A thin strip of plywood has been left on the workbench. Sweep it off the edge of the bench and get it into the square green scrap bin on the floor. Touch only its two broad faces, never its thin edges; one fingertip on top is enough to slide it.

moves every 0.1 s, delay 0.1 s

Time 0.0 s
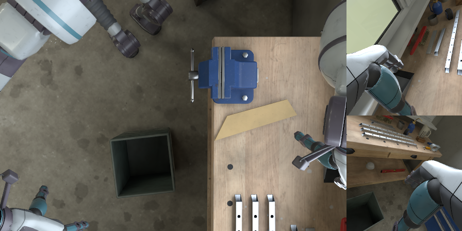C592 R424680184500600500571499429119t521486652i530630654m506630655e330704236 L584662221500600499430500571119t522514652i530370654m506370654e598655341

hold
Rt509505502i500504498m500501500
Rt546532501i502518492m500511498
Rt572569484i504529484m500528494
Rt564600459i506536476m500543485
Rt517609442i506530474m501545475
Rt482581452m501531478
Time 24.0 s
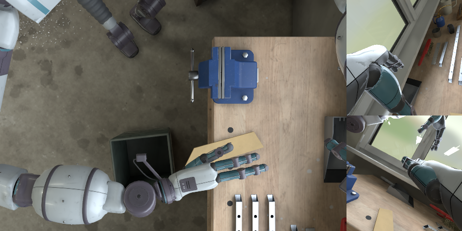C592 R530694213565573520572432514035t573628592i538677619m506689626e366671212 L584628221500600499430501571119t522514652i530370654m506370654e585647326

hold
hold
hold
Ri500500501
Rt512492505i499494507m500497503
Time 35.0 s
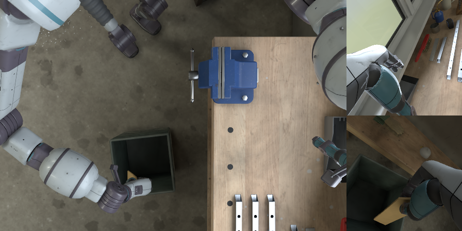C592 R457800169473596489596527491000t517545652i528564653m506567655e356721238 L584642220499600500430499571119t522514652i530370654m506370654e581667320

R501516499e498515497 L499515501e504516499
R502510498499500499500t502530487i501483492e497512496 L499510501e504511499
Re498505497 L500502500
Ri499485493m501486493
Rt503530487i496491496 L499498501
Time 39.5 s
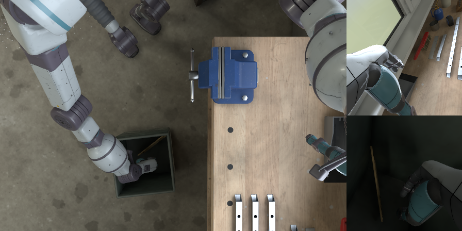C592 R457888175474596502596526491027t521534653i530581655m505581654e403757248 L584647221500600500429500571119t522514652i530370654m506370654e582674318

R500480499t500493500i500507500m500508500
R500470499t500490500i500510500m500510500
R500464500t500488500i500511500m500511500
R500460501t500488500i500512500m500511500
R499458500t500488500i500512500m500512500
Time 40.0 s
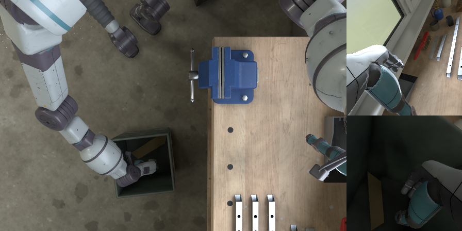C592 R457874175473596501596527491050t521523653i530593655m505593654e390755248 L584647221500600500429500571119t522514652i530370654m506370654e582674318

R499455500e468483492
R500453499
R500451500
R500449500
R500448499
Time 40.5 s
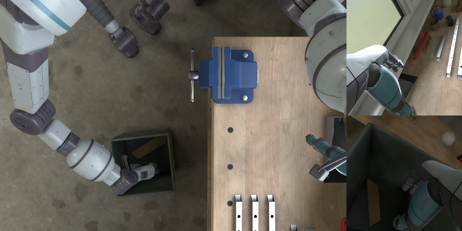C592 R457847175473596501596526491070t521513653i530603655m505603654e370745244 L584647221500600500429500571119t522514652i530370654m506370654e582674318

R500448499
R500450499502500500500
R500452499
R500457498
R500464499
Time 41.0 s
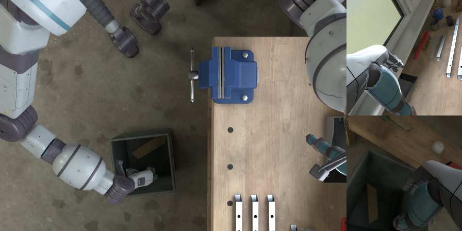C592 R457821175474596501596526492070t521513653i530603655m505603654e360734239 L584647221500600500429500571119t522514652i530370654m506370654e582674318

R500473500
R500479499
R500488500
hold
hold
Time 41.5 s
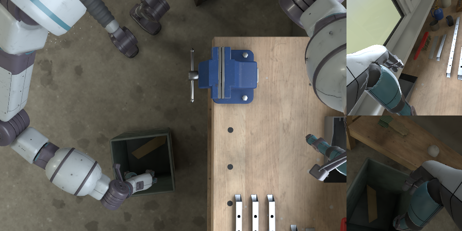C592 R457811175474596502596526492070t521513653i530603655m505603654e357730237 L584647221500600500429500571119t522514652i530370654m506370654e582674318

hold
hold
hold
hold
hold
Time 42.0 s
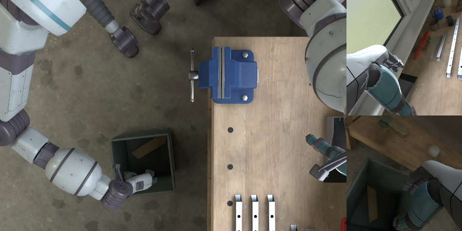C592 R457811175474596502596527492070t521513653i530603655m505603654e357730237 L584647221500600500429500571119t522514652i530370654m506370654e582674318

hold
hold
hold
hold
hold
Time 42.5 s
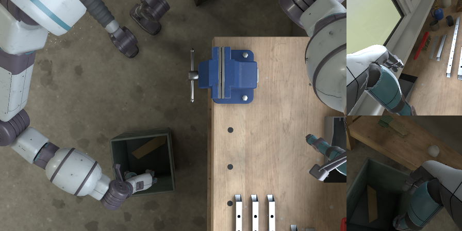C592 R457811175474596502596527492070t521513653i530603655m505603654e357730237 L584647221500600500429500571119t522514652i530370654m506370654e582674318

done
